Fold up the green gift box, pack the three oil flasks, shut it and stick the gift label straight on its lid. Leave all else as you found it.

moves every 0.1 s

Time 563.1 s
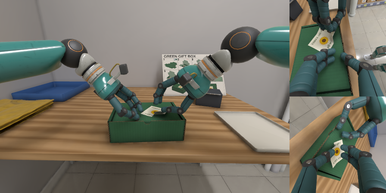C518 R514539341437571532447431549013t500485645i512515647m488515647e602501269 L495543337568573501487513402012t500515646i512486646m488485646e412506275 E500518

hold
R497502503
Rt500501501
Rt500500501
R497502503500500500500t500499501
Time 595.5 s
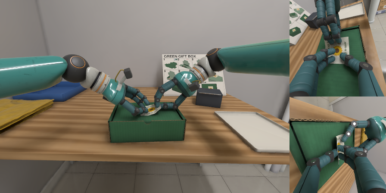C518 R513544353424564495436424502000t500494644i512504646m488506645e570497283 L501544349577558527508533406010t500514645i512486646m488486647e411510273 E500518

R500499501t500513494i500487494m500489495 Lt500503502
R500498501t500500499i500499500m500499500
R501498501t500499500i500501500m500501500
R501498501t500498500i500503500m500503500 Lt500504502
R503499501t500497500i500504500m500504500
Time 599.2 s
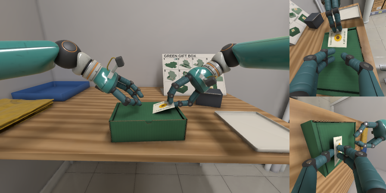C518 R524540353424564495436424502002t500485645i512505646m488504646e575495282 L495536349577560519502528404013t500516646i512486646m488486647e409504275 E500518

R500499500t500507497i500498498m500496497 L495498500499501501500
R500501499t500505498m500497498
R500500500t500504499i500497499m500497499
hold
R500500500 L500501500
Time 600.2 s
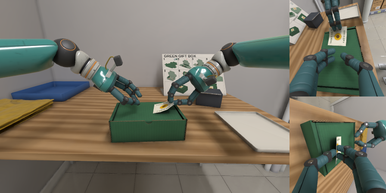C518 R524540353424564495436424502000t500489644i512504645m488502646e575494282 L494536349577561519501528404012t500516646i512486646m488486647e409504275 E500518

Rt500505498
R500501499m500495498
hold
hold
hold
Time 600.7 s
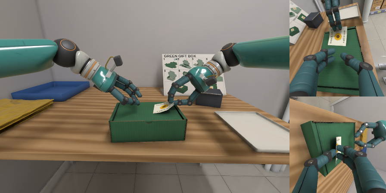C518 R524540353424564495436424502000t500489644i512504646m488502646e576495282 L494537349577561519501528404012t500516646i512486646m488486647e409504275 E500518

R500501498 L500501499 B501500500
R500501496 L500501497 B503500500
R500501494 L500501494 B506500500
R500500492e518505494 L500501492 B509500500
R501500490 L499501490 B511500500
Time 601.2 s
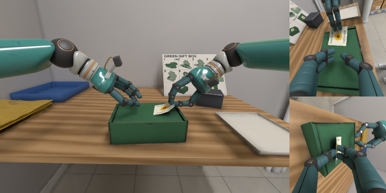C518 R525540350424565495435424502000t500489644i512504646m488502646e581497279 L494537346577561519501528404012t500516646i512486646m488486647e407504273 E500518

R500500488 L500501488 B513500501
R500500486 L501500486 B514500501
R500500486 L500500486 B514500500
R500501487 L500501487 B514500500
R500501487 L500500487 B513500500
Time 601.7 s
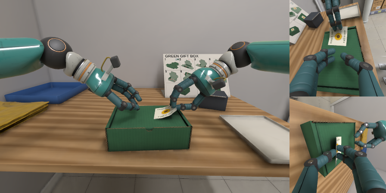C518 R524540343424564496436424502000t500489644i512504646m488502646e591501274 L494537339577561519501528404012t500516646i512486646m488486647e401505270 E500518

R500500489 L500500489 B511500500
R500500491 L500500491 B508500500
R501500494 L500500494 B506500500
R500500496 L500500496
Ri500495498m500496498
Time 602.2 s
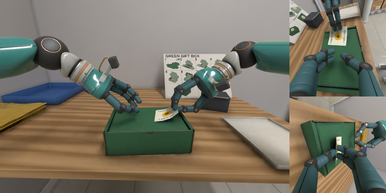C519 R524540339423564495436423502000t500489644i512504646m488502646e595503272 L494537335577561519501528404012t500516646i512486646m488486647e399506268 E500518

hold
hold
R500500500
hold
hold
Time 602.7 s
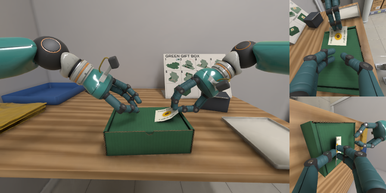C518 R524540339423564495436423502000t500489644i512503645m488502646e595503272 L494537335577561519501528404012t500516646i512486646m488486647e399506268 E500518

hold
R500495500
R499491500500498500500
R495490500500496500500
R492493500500495499500
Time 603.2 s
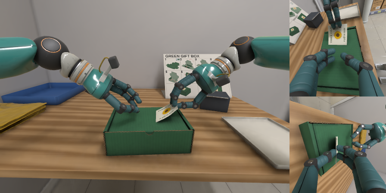C518 R523537339424564492436423499000t500489644i512503645m488502646e594501273 L494537335577561519501528404012t500516646i512486646m488486647e399506269 E500518

R489495502500494499500
R487497502500493499500
R486500501500493499500
R486502501500493498500
R487505500500495497500
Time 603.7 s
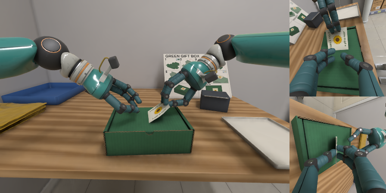C518 R516536340427566483434425491000t500489644i512503645m488502646e584498279 L494537335577561519501528404012t500516646i512486646m488486647e399506269 E500518

R489508500500497497500
R494511500500499497500
R498511500500500497500
R500509500
R501508500500500498500
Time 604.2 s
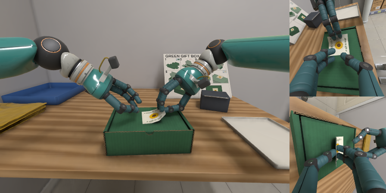C518 R514541340431570482431428490000t500489644i512503645m488502646e579498280 L494537335577561519501528404012t500516646i512486646m488486647e399506269 E500518

hold
R500502500
hold
hold
hold
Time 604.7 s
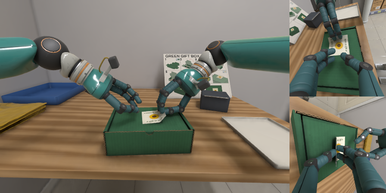C518 R514542340431570482430429490000t500489644i512503645m488502646e579498280 L494537335577561519501528404012t500516646i512486646m488486647e399506268 E500518

R500501500 L507502504
R500502500 L514503509
L517504510501499500500
R500502500 L515505509
L510507506
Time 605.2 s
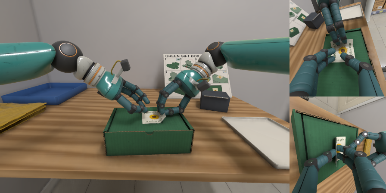C518 R514543340431570482430429490000t500489644i512503645m488502646e579499280 L501539339577561520502528404012t500516646i512486646m488486647e405507272 E500518

L507508505
L504508502
L501508501
L499508500
L500508500
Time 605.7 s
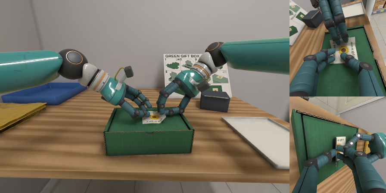C518 R514543340431570482430429490000t500489644i512503645m488502646e579499280 L502543340577561520502529404012t500515646i512486646m488486647e408509272 E500518

L500507500
L500506500
L499507500
hold
Lm500501500
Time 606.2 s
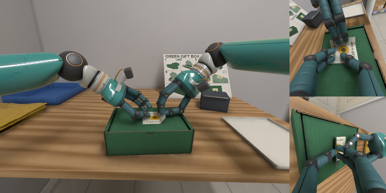C518 R514543340431570482430429490000t500489644i512503646m488502646e579499280 L502543340577560520502529404012t500515645i512486646m488485647e408510272 E500518

L500506500
L500504500
L500501500
L500497500
L500494499
L500492494499501500500
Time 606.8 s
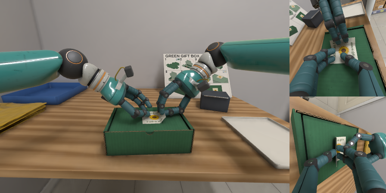C518 R514543340431570481430429490000t500489644i512503646m488502646e579499280 L502542340577561520502528404012t500515645i512486646m488486647e407509272 E500518

L499494489
L499498487499502500500
L499502488498502500500
L500505492
L500507497
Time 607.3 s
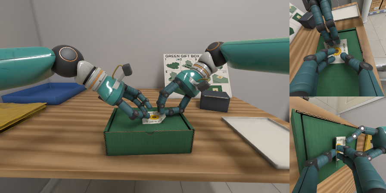C518 R514543340431570482430429490000t500489644i512503646m488502646e579499280 L502541334577561517500526403012t500515646i512486646m488486647e405509270 E500518

L501507500
L500507501
L500506500
L499507500m500499500
Ri500495497
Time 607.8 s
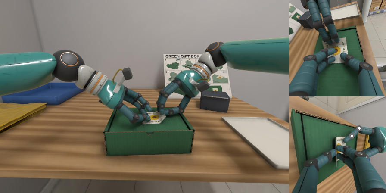C518 R514543340431570482430429490000t500489644i512503646m488502646e579499280 L502543335578561517500527404011t500515646i512486646m488487646e405510270 E500518

L499507500m500499501
hold
hold
Rt500499500i500504501m500504501
Rt500499500
Rt500500501i500504501 Lm500499502
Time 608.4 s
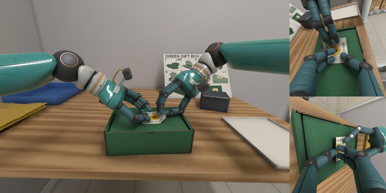C518 R514543340431570482430429490000t500489644i512506646m488505647e579499280 L502543335578561517500527404011t500515645i512486646m488486646e405510270 E500518

Rt500500501i500504501m500504501
Rt500500501i500504501m500504501
Rt500499500i500504501m500504501 Lm500498502
Rt500499500i500504501m500504501
Ri500504501m500504501
Ri500504501m500504501
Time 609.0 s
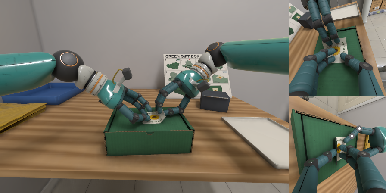C518 R514543340431570482430429490006t500489644i512513647m488511648e579499280 L502543335578561517500527404011t500515646i512486646m488487647e405510270 E500518

hold
Ri500502500m500502500
L500507500499500501500
Lm500497501
R500500501
Lm500497502
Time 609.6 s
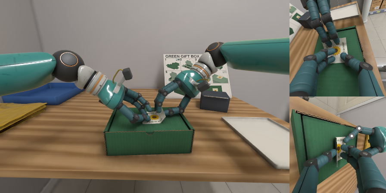C518 R514543340431570482430429490009t500489645i512515648m488514648e579499280 L502543335578561517500527404012t500515646i512486646m488486646e405510270 E500518

R499499502 Lm500497502
hold
hold
hold
R502501501
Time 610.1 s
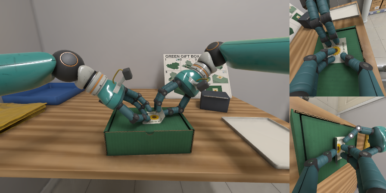C518 R514543340431570482430429490009t500488645i512515648m488514648e578499280 L502543335578561517500527404012t500515646i512486646m488486647e405510270 E500518

R503501501
R503501501
R503500501
R504500501
R504500501
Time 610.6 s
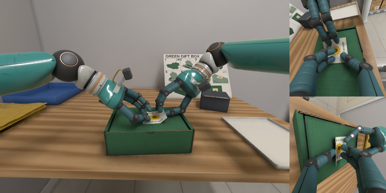C518 R515543340431570482430429490011t500487646i512515648m488514648e579499280 L502543334578561517500527404012t500515646i512486646m488486647e405510270 E500518

R504500501t500502499
R504500501 Lm500496502
hold
hold
Lm500498501
hold
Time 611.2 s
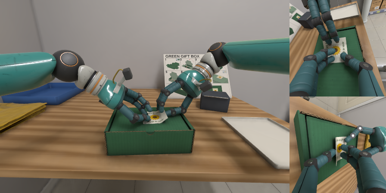C518 R516543340431570482430429490010t500487645i512515648m488514648e579499280 L502543334578561517500528404012t500515646i512486646m488485647e405510270 E500518

R502500501500500499500
R501500501500500496500
R500499501500500492500
R500499501500500490500
R500500501501500489500 Lm500499501
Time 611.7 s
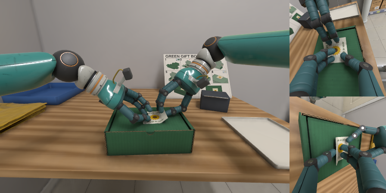C518 R516543340440578482422438490010t500488645i512515648m488514648e578496281 L502543335578561517500528404012t500515646i512486646m488485647e405510270 E500518

R500500500501500488500
R500500500500500488500
R500500500500500489500
R500500500500500489500 L499507500
R500501501500500491500m500502500
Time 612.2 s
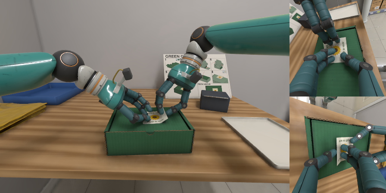C518 R517543340458589483411456490009t500489645i512515648m488514648e575491283 L502543335578561517500528404012t500515646i512486646m488485647e405510270 E500518

R500501501500500493500m500503500
R500501500500500496500i500501499 Lm500500501
R499500501500500498500m500502499 Lm500500501
R500501501e500495501 Lm500501500
Re501496501
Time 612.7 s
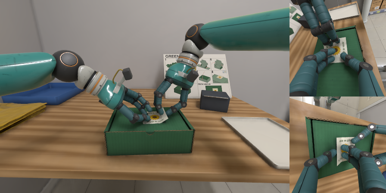C518 R517543340463591483409461490011t500489645i512516647m488517647e573489284 L502543335578561517500528404012t500515646i512486646m488485647e405510270 E500518

Rm500500499
hold
hold
hold
R501500501
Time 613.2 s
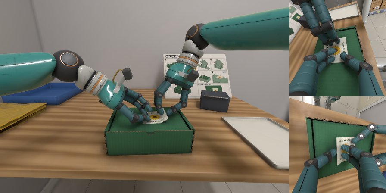C518 R517543340463591483409461490011t500489645i512516647m488517647e573489284 L502543335578561517500528404012t500515646i512486646m488485647e405510270 E500518

R502500501
R503500501 Lm500501500
R503500500
R503501500
R504501501
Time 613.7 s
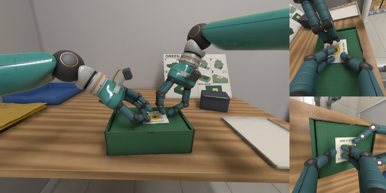C518 R518543340463591483409461490011t500489645i512516647m488517647e574489284 L502543335578561517500528404012t500515646i512486646m488485647e405510270 E500518

Lm500502500
R502500501
hold
hold
hold
R511487500 L500504500
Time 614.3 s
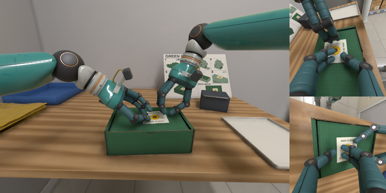C518 R519543340463591483409461490011t500489645i512516647m488517647e575489284 L502543335578561517500528404012t500515646i512486646m488485647e405510270 E500518

R521473499 L501502501500500500500
R529465497500500502500 L501499501
R533466494500500504500 L502495500m500502500
R535469489500500509500 L506493500501499500500m500501500
R532474485499499515500 L511494500501497500500m500499500
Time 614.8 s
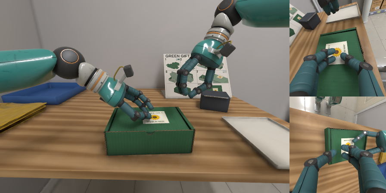C518 R534526337456588483412454490011t500489645i512516647m488517647e591484279 L504541335578560518500529404011t500515646i512486646m488488647e405510270 E500518

R528480485499499516500 L515498499501496500500e504497503
R522484488499500514500 L515501500502497499500e505499503
R512491493499500508500 L509506500
L503509499500499500500
L500509500
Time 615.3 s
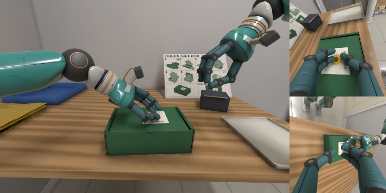C518 R543519332440578482422438490011t500489645i512516647m488517647e602486273 L509542335577560523505530405012t500515646i512486646m488486647e407510271 E500518

L500509500
L500507500
L499507500
hold
hold
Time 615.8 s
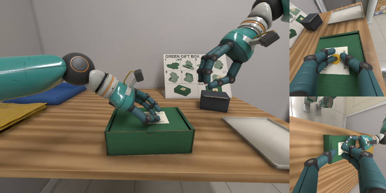C518 R543519332440578482422438490011t500489645i512516647m488517647e602486273 L509543335577559523505531405011t500514645i512486646m488486647e408511271 E500518

L499504500
L500501500t500502501
L500496501
L500493501
L500492506
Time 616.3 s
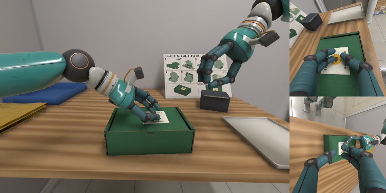C518 R543519332440578482422438490011t500489645i512516647m488517647e602486273 L509542335577560523505530405012t500516646i512486646m488486647e407510272 E500518

L499495512
L499499514t500499499
L499502512
L500505507
L500507502
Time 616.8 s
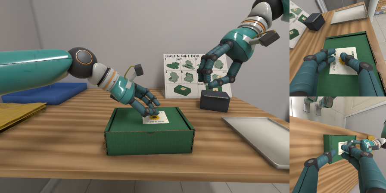C518 R543519332440578482422438490011t500489645i512516647m488517647e602486273 L509541340577560523505530405011t500515645i512486646m488486647e411509273 E500518

L500509500
L500508500
L500507500
Lt500501501
L499507500
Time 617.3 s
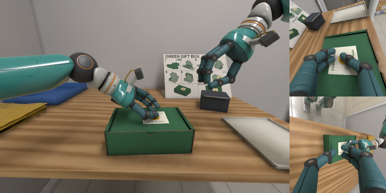C518 R543519332440578482422438490011t500489645i512516647m488517647e602486273 L509543341577559523505531405011t500514645i512486646m488486646e412510273 E500518

hold
L499504501t500502501
L500501501
L500497501
L501493500t500502501
